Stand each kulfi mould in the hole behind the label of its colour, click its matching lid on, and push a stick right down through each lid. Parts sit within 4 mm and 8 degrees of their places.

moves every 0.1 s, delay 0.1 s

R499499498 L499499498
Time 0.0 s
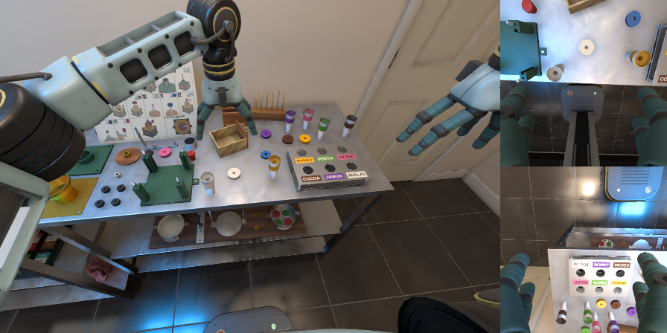C550 R592565324500600500401500486112t519434631i519566631m481566631r481434631e617517251 L487580350500600500599500514112t519566631i519434631m481434631r481566631e433540297 E492550

R500500498
R501504497500503502500e504507500
R503512494499506504500e510518499 L499500499
R503521492498510507500e517533499
R498531491496512510500e521547502
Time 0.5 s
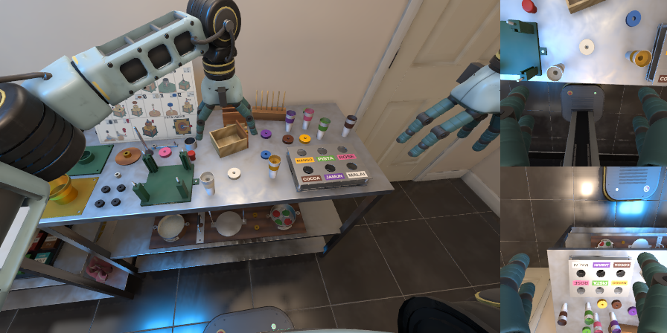C550 R593567323498600500401498489112t519434631i519566631m481566631r481434631e618519251 L487580350500600500599500514112t519566631i519434631m481434631r481566631e433540297 E492550

R487539492495511512500e521559509
R470544496494509511500e516566522
R451542501493504509500e509569537
R434536505494499505500e497567552 Le503500500
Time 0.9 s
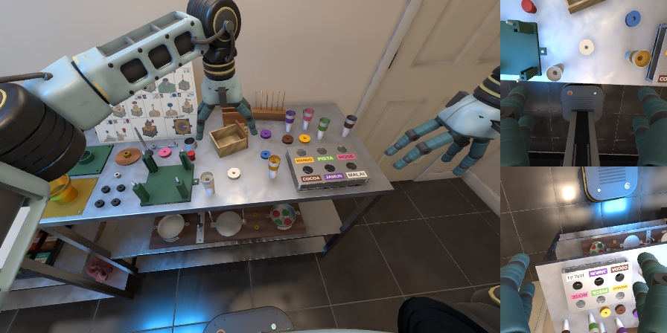C550 R589579321484599496401485503112t519434631i519566631m481566631r481434631e625537253 L487580350500600500599500514112t519566631i519434631m481434631r481566631e433540297 E492550

R423526507496495501500e486557563
R418514506500491496500e476540567
R421504503504490491500e467521568
R429497500507489489500e465507561
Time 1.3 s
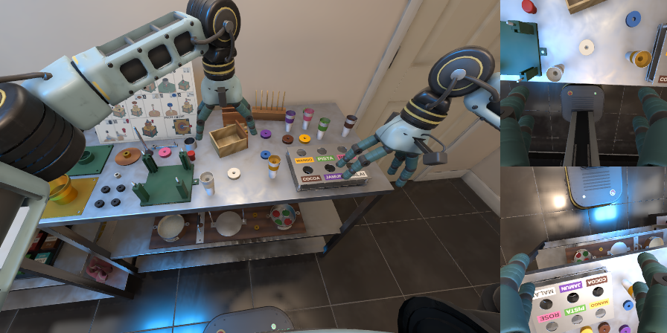C550 R566590323482598489402482501112t519434631i519566631m481566631r481434631e622557272 L486580350500600500599500514112t519566631i519434631m481434631r481566631e433540297 E492550

R443493498509491488500e466497551
R458493497509493490500e471493538
R473494497507495493500e482493523
R486497497
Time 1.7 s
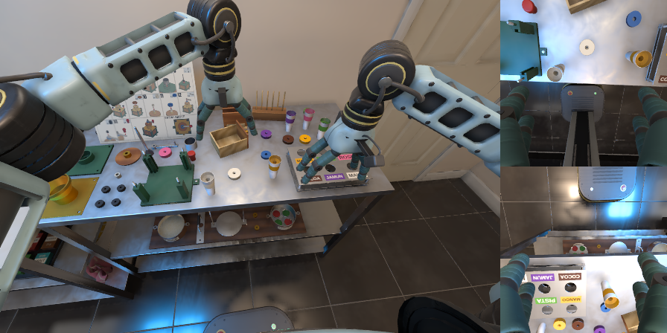C550 R546589324497600497401497489112t519434631i519566631m481566631r481434631e611558290 L487580350500600500599500514112t519566631i519434631m481434631r481566631e434540297 E492550

hold
hold
hold
hold
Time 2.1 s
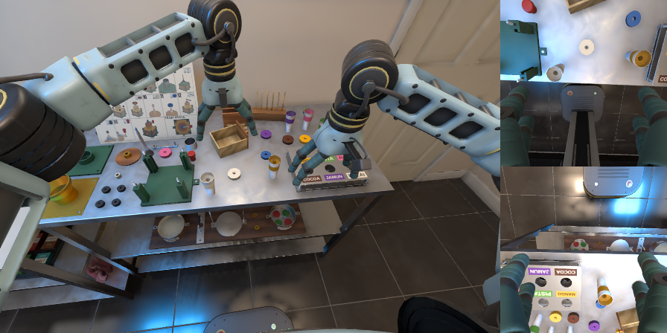C550 R542589323500600500401500486112t519434631i519566631m481566631r481434631e608557293 L487580350500600500599500514112t519566631i519434631m481434631r481566631e433540297 E492550

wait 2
R499498498
hold
R498498498
R498499498
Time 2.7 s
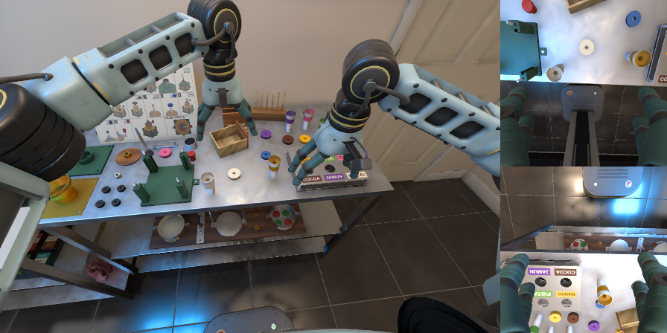C550 R542588323500600500401500486112t519434631i519566631m481566631r481434631e608557293 L487580350500600500599500514112t519566631i519434631m481434631r481566631e433540297 E492550

hold
hold
R498502499500498500500t500503500i500497500m500497500r500503500 L488504497
R496505500500495500500t500512500i500488500m500488500r500512500e500498501 L475510497
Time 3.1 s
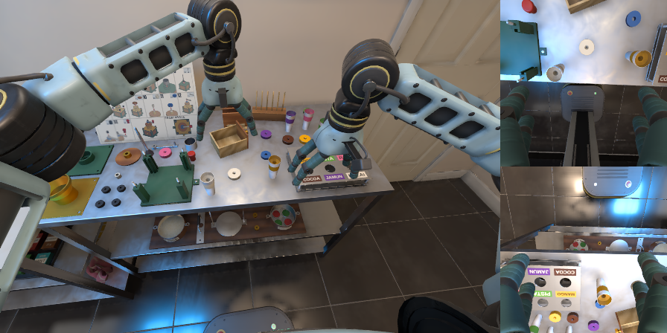C550 R542588323500600500401500486112t519434631i519566631m481566631r481434631e608557293 L487580350500600500599500514112t519566631i519434631m481434631r481566631e433540297 E492550

R492509501500491500500e498497503 L460516496
R490512501500489500500t500511500i500489500m500489500r500511500e496498504 L451520496
R489514501500487500500t500511499i500490499m500490499r500510499 L447521495
R489515502500486500500t500511500i500489500m500489500r500511500 L447522495
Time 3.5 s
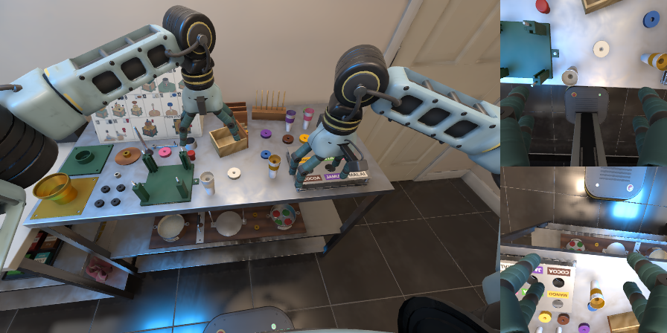C550 R540591324500600500403500476090t519447631i519553631m481553631r481447631e608556294 L474585349500600500599500514112t519566631i519434631m481434631r481566631e423543295 E492550

R489516502501485500500t500511500i500489500m500489500r500511500 L447522495500500500500
R489517502501485500500t500512500i500488500m500488500r500512500 L448522495t500494500i500506500m500506500r500494500
R488517502501484500500t500512500i500489500m500489500r500511500 L454519495t500488500i500512500m500512500r500488500
R488516502500484500500t500512500i500489500m500489500r500511500 L463515496t500488500i500512500m500512500r500488500
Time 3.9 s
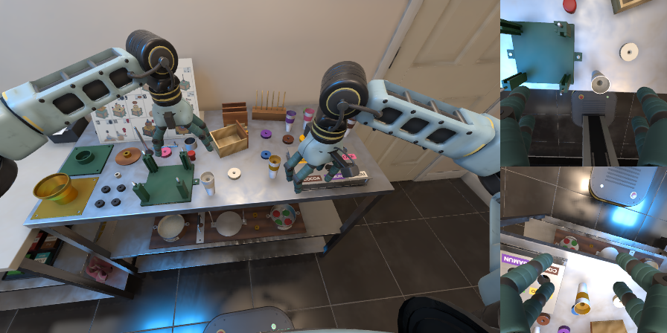C550 R536597325500600500409500459063t519462631i519541631m481541631r481459631e606558296 L456593348500600500599499513110t519563631i519437631m481437631r481563631e409547290 E492550

R489516502500484500500t500505500i500489500m500489500r500511500 L477509497t500489500i500511500m500511500r500489500
R489516502500485500500t500505500i500495500m500495500r500505500 Lt500489500i500511500m500511500r500489500
R489517502500485500500i500495500m500495500r500505500 Lt500489500i500511500m500511500r500489500
R489517502500485500500t500508499i500491498m500491498r500509498 Lt500489500i500511500m500511500r500489500
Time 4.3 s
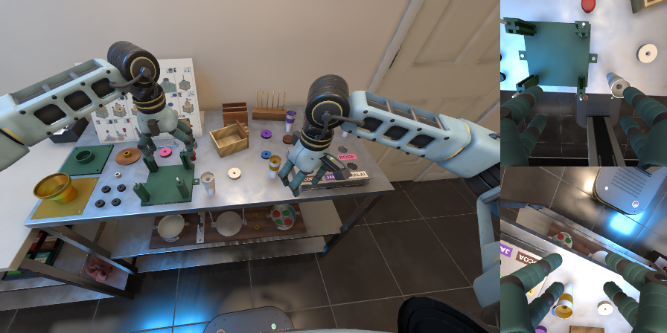C550 R532603326500600500418500443044t519470631i519531631m481531631r481469631e603561298 L449596348500600500599500513081t519548631i519451631m481451631r481549631e403549286 E492550

R489517502501485500500t500501500i500498500m500498500r500502500 Lt500489500i500511500m500511500r500489500
R489516502501485500500 Lt500489500i500511500m500511500r500489500
R489516502501485500500 Lt500495500i500510500m500510500r500490500
R489516502500485500500i500501500m500501500r500499500 Lt500496500i500505500m500505500r500495500
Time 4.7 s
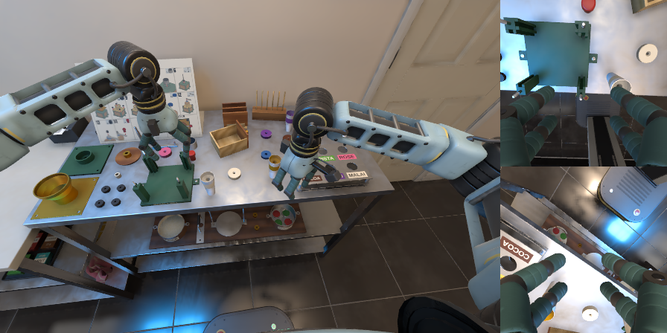C550 R529609327500600500429500429038t519473631i519527631m481527631r481473631e600563300 L448596348500600500599500514056t519535631i519463631m481463631r481537631e403549286 E492550

R490515502500486501500 Lt500497499i500504499m500504499r500496499
R491513501500487501500 Lt500489498i500513497m500513497r500487497
R493511501501490500500 Lt500499500i500501500m500501500r500499500
R494508500501492500500
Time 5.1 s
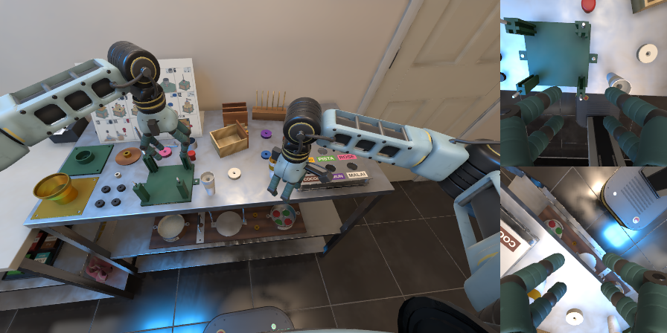C550 R525614328500600499442500418039t519472631i519528631m481528631r481472631e597565302 L449596348500600500599500514040t519528630i519472630m481472630r481528630e403549286 E492550

Lt500505501
hold
R500500499500499500500
hold
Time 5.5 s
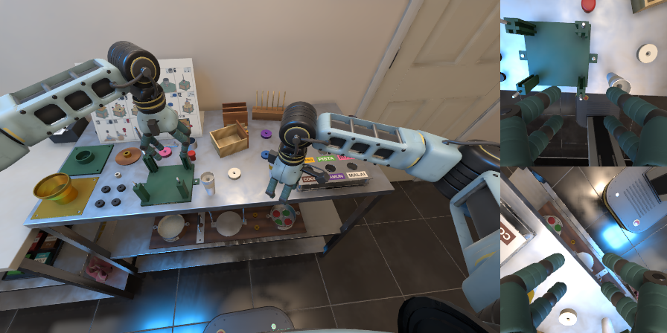C550 R524616328500600500447500416039t519472631i519528631m481528631r481472631e596566302 L449596348500600500599500514047t519532631i519468631m481468631r481532631e403549286 E492550

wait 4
R501499500 L500499498
hold
hold
R500500499
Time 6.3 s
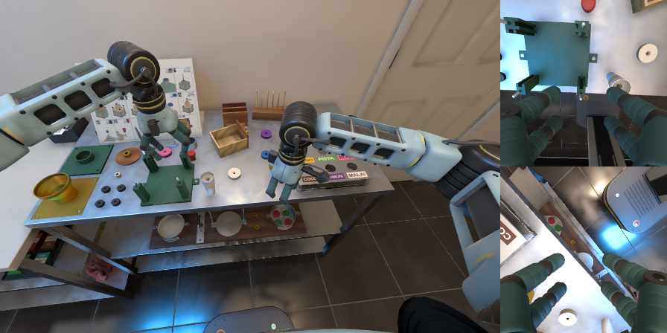C550 R524616329500600500447500415039t519472631i519528631m481528631r481472631e596566302 L449596347500600500599500514048t519532631i519468631m481468631r481532631e403549286 E492550

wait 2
B503501498
B510505493
B521511486
B533516479
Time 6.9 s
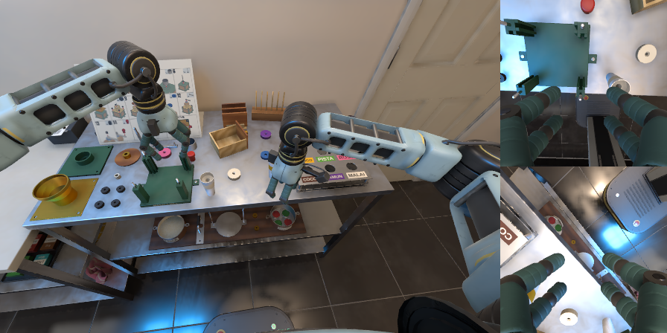C550 R524616329500600500447500415039t519472631i519528631m481528631r481472631e595566304 L448596348500600500599500514048t519532631i519468631m481468631r481532631e402549287 E492550

B542520473
B548523469
B550524467
B549523467
